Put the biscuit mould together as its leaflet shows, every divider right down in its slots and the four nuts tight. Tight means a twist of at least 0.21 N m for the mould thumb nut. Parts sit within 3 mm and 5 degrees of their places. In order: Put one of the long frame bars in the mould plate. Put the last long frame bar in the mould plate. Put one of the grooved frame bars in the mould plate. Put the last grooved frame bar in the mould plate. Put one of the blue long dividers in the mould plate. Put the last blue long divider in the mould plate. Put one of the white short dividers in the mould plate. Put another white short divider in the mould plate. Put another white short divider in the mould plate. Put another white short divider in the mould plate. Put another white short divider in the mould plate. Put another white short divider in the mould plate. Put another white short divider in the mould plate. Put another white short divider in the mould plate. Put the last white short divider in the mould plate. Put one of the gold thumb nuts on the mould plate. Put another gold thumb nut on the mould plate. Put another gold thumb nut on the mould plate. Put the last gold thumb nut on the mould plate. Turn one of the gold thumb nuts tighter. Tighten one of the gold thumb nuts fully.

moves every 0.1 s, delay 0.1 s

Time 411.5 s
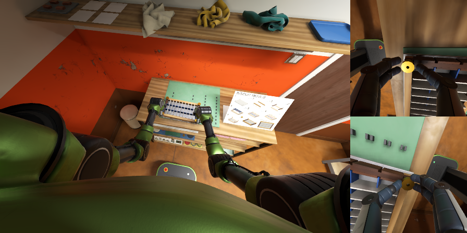C563 R548726355502599490518490402018t500479645i512512646m488515647e556651259 L473726373497600492529509595031t500525645i512476647m488477647e454651277

R496495500502473501500t500499500i500501500m500501500 L500499498500526500500t500495500i500505500m500505500
R496493500501455501500t500498500i500502500m500502500 L500499498500545500500t500495500i500505500m500505500
R496492500501438501500t500497500i500503500m500503500 L501500498500562500500t500501500i500505500m500505500
R497493500501427501500t500497500i500503500m500504500 L501500498500572500500i500505500m500505500
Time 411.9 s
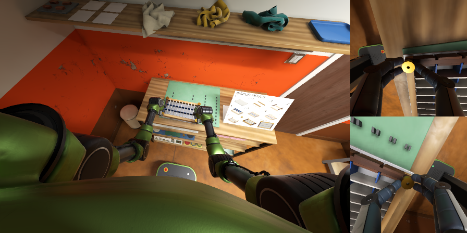C563 R547725355504599491538490408022t500476645i512515646m488516647e557651259 L472726373495600492547509588022t500521646i512482647m488482647e453651278

R498495500501422501500i500502499m500504500 L501500498500578499500i500505500m500500499
R498497500501420502500t500500499 L502499498500581499500i500505500m500499500
R499498499501419502500t500502500i500505500m500505500 L502499498500582498500i500506500
R499498499500418502500 L502499497499582498500t500493498i500503498m500504499
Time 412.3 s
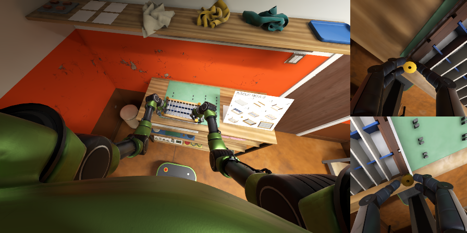C563 R547724355510599495587489452028t500474645i512517646m488520647e558649266 L472726373490599496591510539022t500524646i512486647m488485647e453649285

R500498498500418502500i500504501 L501499497499581499500t500488496i500508496m500509497
R500498498499418501500 L500498497499581499500t500483494i500513494m500513495
R500498497499419500500i500502500 L500498497499581500500
R500498497499419500500 L499498496499581500500m500511496
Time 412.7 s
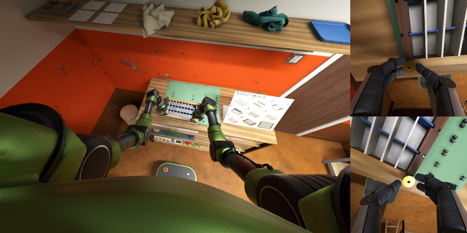C563 R547724355509599505589490545030t500476645i512522647m488524647e558644276 L473726373492599506584510447019t500522645i512486647m488486646e454644296

R501498497499419500500i500501500m500499500 L499498496498581500500t500485495
R501498497498419500500 L499498496498581500500i500514494
R501498497498419499500 L498498497498582501500
R501498498499419499500 L498498497499582501500
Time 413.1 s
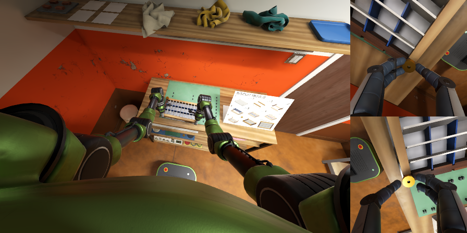C563 R547724355502599510524490597031t500476645i512523646m488524647e555640283 L472726372499599510515510402018t500521645i512486647m488486646e458639303

R501498498499418499500 L498498497499582501500
R502498499500418499500 L498498498500581501500
R501498499500418498500 L497498498500581502500
R501499499500418498500 L497498499500582502500
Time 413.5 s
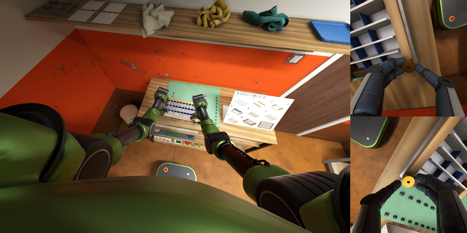C563 R547724355494599508443490581031t500476645i512523647m488523647e552640282 L472726372507599507435510424018t500520645i512485647m488485647e461639301

R501499499500418498500 L497498499501582502500
R501499500500418499500 L498498499501582501500t500488496i500516494m500513495
R501499500501418499500 L498498500501582501500
R500499500501419499500 L498498500501582501500
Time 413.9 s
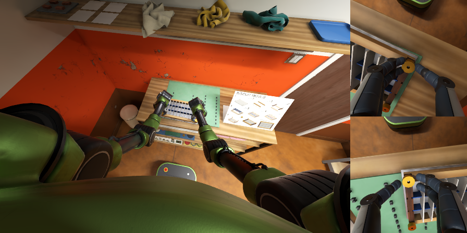C563 R547724355490600500401490509031t500476645i512523647m488523647e550645274 L472726373510599499401510499018t500520645i512485647m488485647e461645292

R499499500502419499500 L499498500502582501500
R499500500502419499500 L499498500502582500500
R499502500502421500500 L499498500503580500500
R499504501502424500500 L499498501503577500500
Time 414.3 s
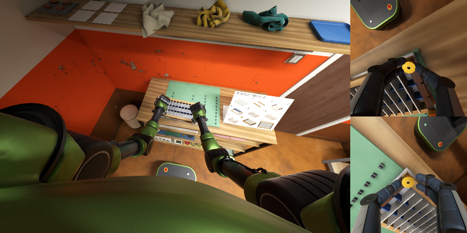C563 R547724355493599492428490431031t500476645i512523647m488523647e553649264 L473726373506599491435511575018t500521645i512487647m488485647e458649283

R499504502503436501500 L499498502503564499500
R500502502503457501500 L502498503503543499500t500485495i500508496
L505498503503523498500i500499500m500516494
R502499499499510500500 L502499499500490500500i500500501m500515494 B500500500
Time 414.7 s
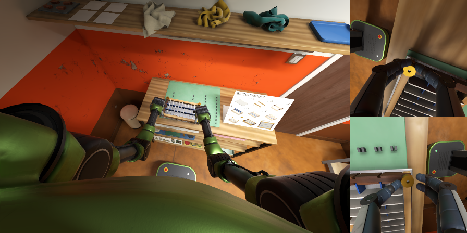C563 R548725356500600491491491401031t500476645i512523647m488523647e556651259 L472726373498599489499510599013t500521645i512498642m488484647e456651278

R502499498
L503499498i500502499m500517494
hold
hold
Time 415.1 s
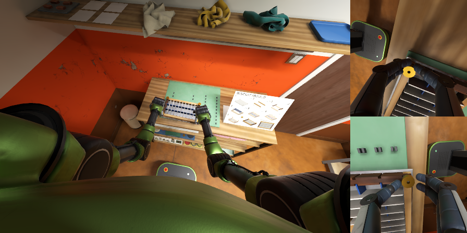C563 R547725356499599490484490402031t500476645i512523647m488523647e555651260 L471726373498599489493511599010t500518645i512498643m488484647e455651278

R501500499500504500500t500505500i500495500m500494500 L508498502501496497500t500494498m500510497
R503501500500510500500 L512497504501491496500t500499500i500499501m500501500
R504501500500528501500t500505500i500495500m500494500 L512496504501474496500t500501500i500498501m500499500
R504501499500548501500t500499500i500495500m500494500 L510494503501455497500t500502500i500496501m500498499
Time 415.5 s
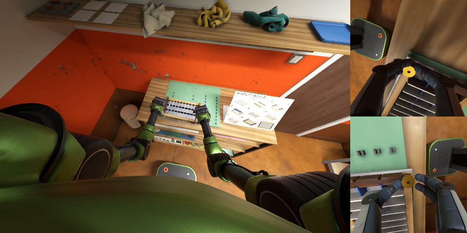C563 R548725356498599490480490403024t500478646i512520647m488519647e556651260 L472726373499599489489511599011t500519645i512499642m488483647e456651279

R503500498500564500500i500495500m500494500 L508493502502439498500t500503500i500495501m500498499
R503500498501573500500i500495500m500494500 L507492502503431499500t500506500i500486502m500496499
R503499499501577499500i500495500m500499499 L506493502503427500500t500507500i500479503
R503499499501579499500i500495500 L503495502502426501500t500504500i500479502
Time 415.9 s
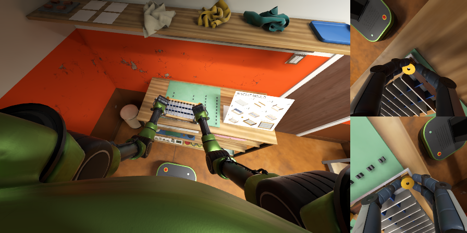C563 R548726355492599491431488428021t500476646i512515647m488514648e554649264 L473725373507599490441512580021t500523645i512492644m488479647e458650282

R502499499500580499500t500503499i500499499m500495498 L501497501501425501500t500499500i500484502
R501499499500580499500t500508498i500495498m500489497 L499498500500426502500i500496501
R501498500500580499500t500513495i500491496m500484495 L499499499499426502500i500502501
R501498499499580499500t500515495i500489496m500483494 L500499498499427501500
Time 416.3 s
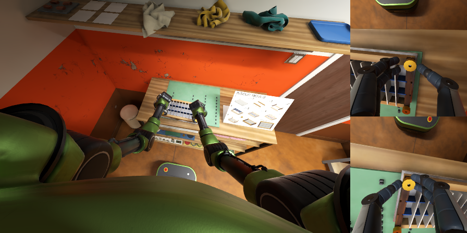C563 R548726355488599501401488503019t500479645i512513646m488517648e551646273 L473724373511599499402511516034t500526645i512473646m488476647e461646290

R501498499499580499500t500514495m500483494 L501498498499427501500
R501498499499580500500t500513495i500490496 L501498497499427500500
R501498499499580500500 L501499498498427500500i500501500
R501498498499580501500 L501501498498427500500
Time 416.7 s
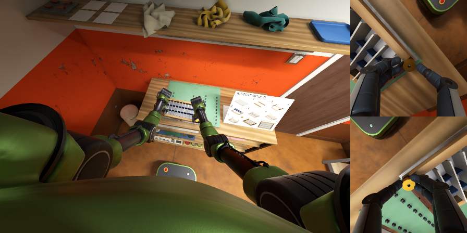C563 R548726355493599509436489576017t500480645i512512646m488516648e552641282 L474724373509599506419511443032t500525645i512476647m488476647e462641299

R501498498499580501500 L501502498498426500500
R501498498499580501500 L502504497498429500500
R501498498499580501500 L502502497498446500500
R501498498500580502500 L501501496499467499500
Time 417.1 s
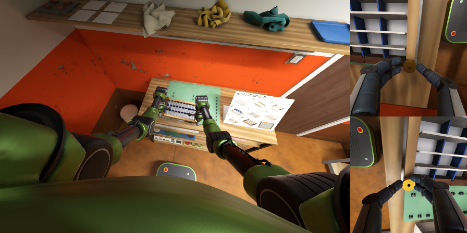C563 R547726355503599512513488598017t500480645i512512646m488516648e555639284 L474726373502600510482510402032t500525645i512476647m488476647e460638304

R501498497500580502500
R500498497500580502500
R500499497500581502500 L501498498
R500499497501581502500
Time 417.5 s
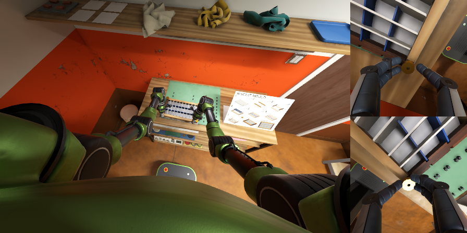C563 R548726355511599506582488556017t500480645i512512646m488516648e558643278 L474726372500600509511509401031t500525645i512477647m488476647e459638303

R500498498501581502500
R499498497501580502500
R499498498502580502500
R499498498502580501500
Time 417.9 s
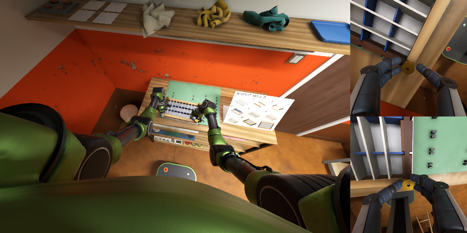C563 R548726355512599496596488476017t500479645i512511646m488515648e558647268 L474726372500600509511509401031t500525645i512477647m488476647e458638304

R499498499502578501500
R499498500502575501500i500493497m500484493
R499498501503558501500
R498498501503537501500
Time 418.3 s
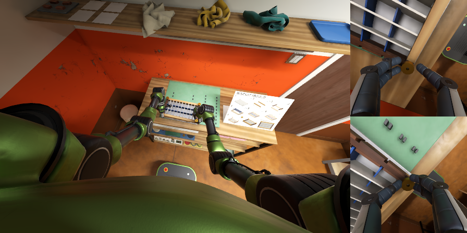C563 R548726355506599488548487413017t500479645i512510646m488515648e557650261 L474726372500600509511509401031t500525645i512477647m488476647e458638304

hold
R498498502
hold
hold
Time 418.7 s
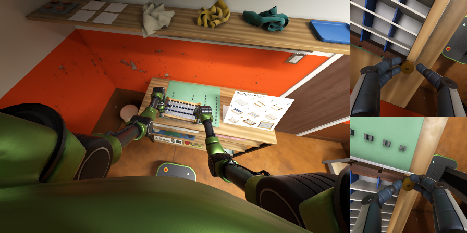C563 R548726355502599489518489402017t500479645i512511646m488515648e556651260 L474726373500600509511509401031t500525645i512477647m488476647e458638305

R497497501501497500500t500512496i500493497m500485494 L499499499500503500500i500502500m500502500
R496497500501491500500t500505499i500497499m500493498 L498499499500507500500t500496501i500505500m500505500
R496495500501474500500t500499500i500499500m500499500 L498499500500516500500i500505500m500505500
R496493499501455500500t500498500i500501500m500502500 L499500500500524500500t500495500i500505500m500505500
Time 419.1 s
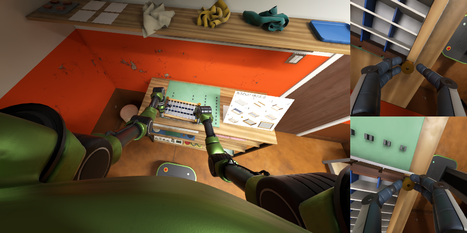C563 R548726355502599489520489403017t500479645i512512646m488516648e556651260 L474726373500600509509509401029t500524645i512478647m488478647e458638305

R496493499501438501500t500498500i500502500m500503500 L499500499500531500500t500494500i500505500m500505500
R496493499502428501500t500497500i500503499m500504500 L499499499501536501500t500499500i500505500m500505500
R497495500502422502500t500495500i500509499m500508499 L498499499501538501500i500505500m500501500
R498497500501420502500t500495500i500509500m500506499 L498499500501539501500t500496499i500501500m500502499
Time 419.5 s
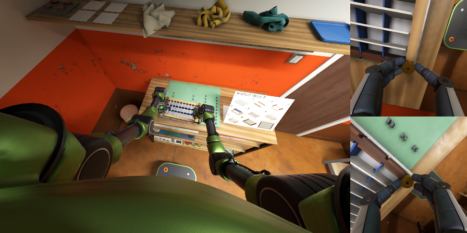C563 R548725355508599491567488426024t500476645i512515647m488518648e557650262 L474726373503600509481509402021t500521646i512484647m488482647e460637306

R499498500501418503500t500498500 L498499499500540501500t500485495i500508497m500509497
R499498499500418503500t500502500 L499499499500540500500t500476490i500515494m500516494
R499498498499418502500t500504500i500501500 L499499500500540500500t500473487i500519491m500519492
R499498498499419501500 L500499500501540500500i500519491
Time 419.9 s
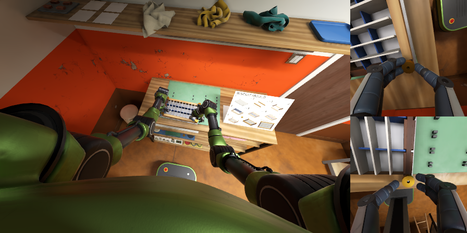C563 R547724355511599501599489502034t500472645i512523646m488524647e559647270 L473726373506600507442509419017t500519646i512485647m488484647e461638304

R500498497499419501500 L500498501501540501500m500520492
R501498497498419500500 L500498501501540501500
R501499497498419500500 L500498501501540501500
R501499498498419500500 L500498501501540500500
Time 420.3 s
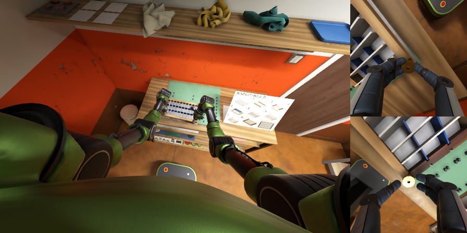C563 R548724355506599508564490576031t500475645i512523646m488524647e557642280 L473726373509600504414510450016t500518645i512486646m488485646e462641300

R501499498499419499500 L500498501501540500500
R502498499499418499500 L501498502501539500500
R502499499499418499500 L501498501501531500500
R502499499499418499500 L501498501501520500500
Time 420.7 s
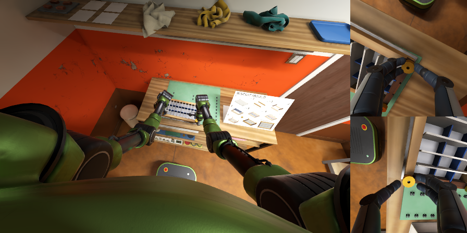C563 R548724355498599510484490598031t500475645i512523646m488524647e554639284 L473726373510600500401510489016t500518645i512486646m488485646e462644295

R502499499499418498500
R502499499500418498500
R501499500500418498500
R501499500500419499500
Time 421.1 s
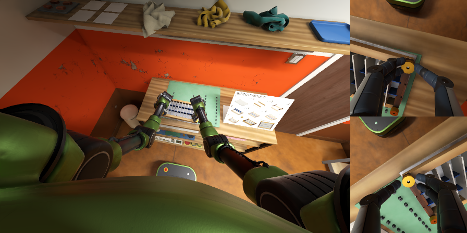C563 R548724355492600506421490561031t500475645i512523646m488524647e551642279 L473726373509600499401509507016t500518645i512486646m488485646e462645292

R501499500500419499500
R501499500501419499500
R500500500501418499500
R500501500502418499500
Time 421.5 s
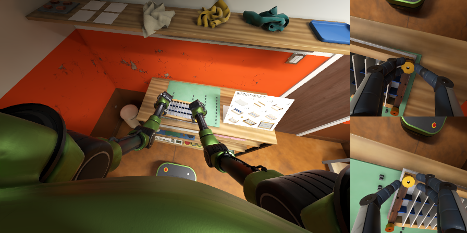C563 R548724355491599496405490470031t500475645i512523646m488524647e552647269 L473726373509600499401509507016t500518645i512486646m488485646e462645292

R500502501502420500500
R500504501502424500500
R500504502502437500500
R500502502503458501500
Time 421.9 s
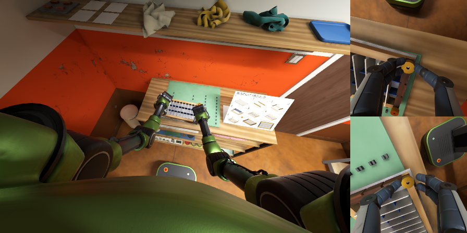C563 R548725355497599490461490409031t500475645i512523646m488524647e555651260 L473726373509600499401509507016t500518645i512486646m488485647e462645293

hold
R500500500
hold
R500500499500499500500
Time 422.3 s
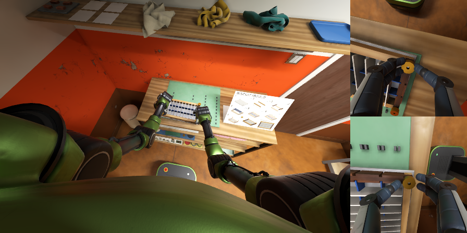C563 R548726356500600492496492400031t500475645i512523646m488524647e556651258 L473726373509600499401509507016t500518645i512486646m488485647e462645293

hold
hold
L501498501501512500500
L502498501501524499500
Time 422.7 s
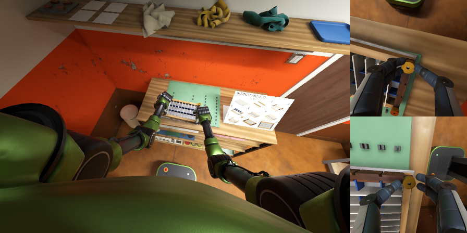C563 R548726356500600491497491400031t500475645i512523646m488524647e556651258 L473726373509600499401509507016t500518645i512486646m488485646e462645293

L502498501501535499500
L502498501501540499500
L502498502502542500500
L502498502502542500500
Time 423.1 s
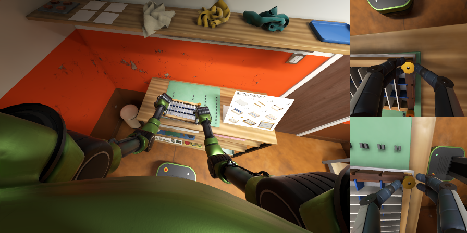C563 R548726356500600491496491400031t500475645i512523646m488524647e556651258 L473726373509599496409510541016t500518645i512486646m488485647e461647289

L503498501502542500500
L503498501501542500500
L503498501501542499500
L503498501501542499500
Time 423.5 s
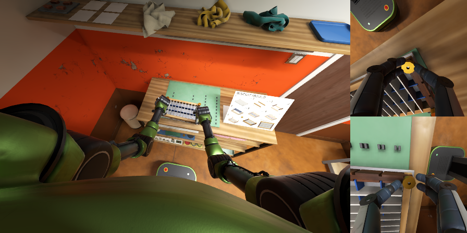C563 R548726356500600491496491400031t500475645i512523646m488524647e556651259 L473726373506600493436509576016t500518645i512486646m488485646e459649283

L503498501502542499500
L504498501502543499500t500476489i500520491
L504498501502543499500
L504498501501540499500
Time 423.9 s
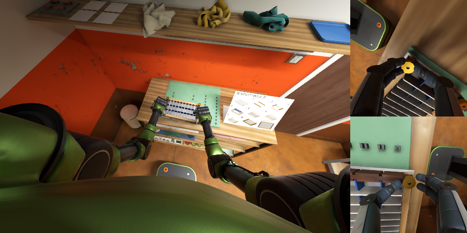C563 R548726356500600491496491400031t500475645i512523646m488524647e556651259 L473726374502600491475509596016t500518645i512486646m488485647e457650279

L504498501501530499500
hold
hold
hold
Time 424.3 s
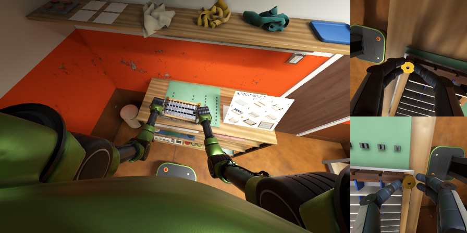C563 R548726356500600491496491400031t500475645i512523646m488524647e556651259 L473726374500600491506509599016t500518645i512486646m488484647e456651278

hold
hold
R500499499500503500500t500503500i500496500m500495499 L503497500500497499500t500482493i500516494m500515494
R501499499500509500500t500504500m500494499 L502497500500491499500t500494498i500506498m500505498
R501499499500526500500t500504500i500496500m500495500 L502495499500475499500t500501500i500499500m500499500
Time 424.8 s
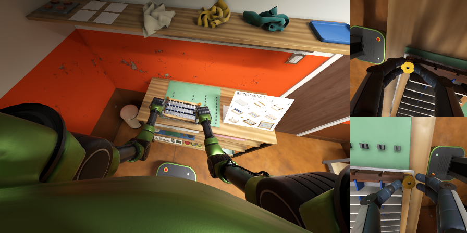C563 R548726356500600491495491400028t500477645i512522646m488522647e556651259 L473726374500600491506509599016t500518645i512485647m488484647e455651278

R501500499500544500500t500504500i500495500m500496500 L501494499500459499500t500502500i500498500m500498500
R502500498500561500500t500504500m500496500 L501493499500443499500t500503500i500497500m500498500
R502499498501572500500t500499500i500495500m500495500 L500493499500432499500t500503500i500497500m500496500
R502499498501579499500i500501500m500495500 L500495499500426500500t500505500i500494499m500494500
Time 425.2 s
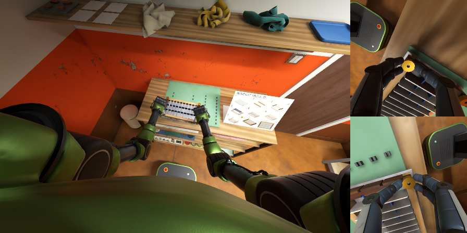C563 R548726355495600491453490412021t500479646i512517647m488517647e555651260 L473725373504600491466510594023t500522646i512482647m488481647e456651279

R502499498501582499500t500507498i500497499m500497499 L499497499500423501500t500505500
R502499499501583499500t500518494i500491497m500491496 L499498499500423501500t500503500i500496500
R501499499500584499500t500526489i500483493m500483492 L498499499499422501500t500499500i500499500m500499500
R501498499500583499500t500525489i500483493m500479491 L499499498499422501500
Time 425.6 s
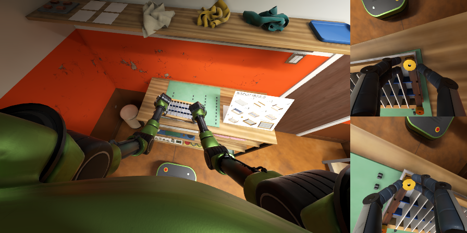C563 R548726355491600497406490467018t500481645i512515646m488517647e552648268 L473724373510599496414511550033t500527646i512477646m488476647e459648286

R500498499499581499500t500523489m500478490 L499499497498422501500
R500497499499573499500i500483493 L500498497498423501500
R500497499499562499500 L500498497498423500500
R501498499499553500500 L500499497498423500500
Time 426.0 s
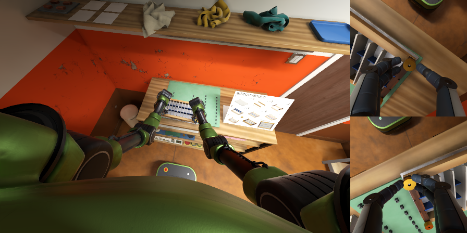C563 R548726355493600506418491557016t500483644i512514646m488518647e551642279 L474725373510599505408511461031t500525646i512476647m488476647e462643296

R501498499500547500500 L501500497498423500500
R501497499500545501500 L501502496498423500500
R501497499500544501500 L501503497498423500500
R501498499500543501500 L501503497498437499500
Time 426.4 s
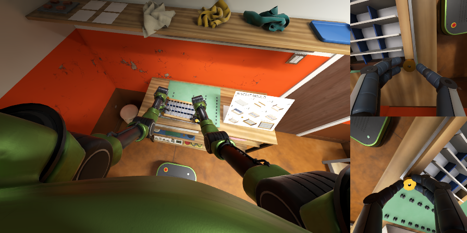C563 R548726354497600508456491589016t500483644i512514646m488518647e552639284 L474725372504599510465510407031t500525646i512476647m488476647e461639303

R501498499500543501500 L501501497498459499500
R501498499500543501500
R501498498500544501500
R501498498500544501500 L501499498
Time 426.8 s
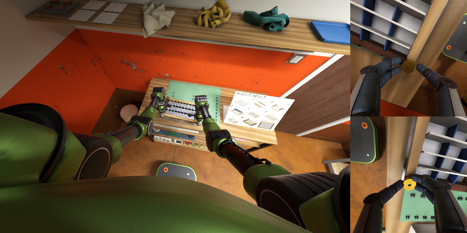C563 R548726354501600509499491600016t500483644i512514646m488518647e554638285 L474726372500600509509509401031t500525646i512476647m488476647e459638304

R501498498500544501500
R501498498500543501500
R501498498501543501500
R501498498501543501500t500522490m500477490
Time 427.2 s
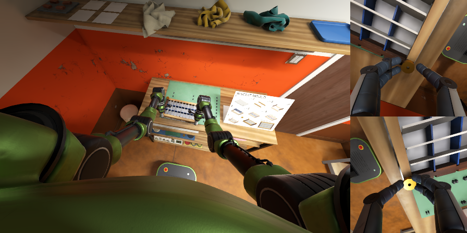C563 R547726354505600508543491590016t500483644i512514646m488518647e556639284 L474726372500600509510508401031t500525646i512476647m488476647e459638304

R501498498501544501500
R501498498500544501500
R501498498500544501500
R500498498501544501500
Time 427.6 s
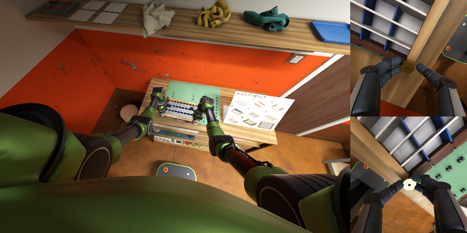C563 R547726355508600505578490562016t500483644i512514646m488518647e558642280 L474726372500600509510508401031t500525646i512476647m488476647e458638304

R500498498501544501500
R500498498501543501500
R500498498501543501500
R500498498501543501500
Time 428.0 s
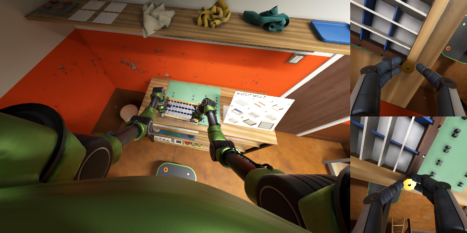C563 R547726355510600501597490522016t500482644i512514646m488518647e559645274 L474726372500600509510509401031t500525646i512476647m488476647e458638304

R500498498501544501500
R500498498501544501500
R500498498501544501500
R500498499501544501500
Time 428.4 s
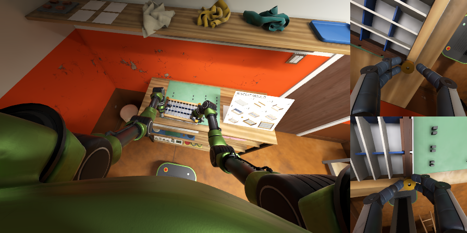C563 R547726355509600497597490477016t500482644i512514646m488517647e559647268 L474726372500600509510509401031t500525646i512476647m488476647e458638304

R500498499502543501500
R500498499502543501500
R500498499502543500500
R500498499501544500500
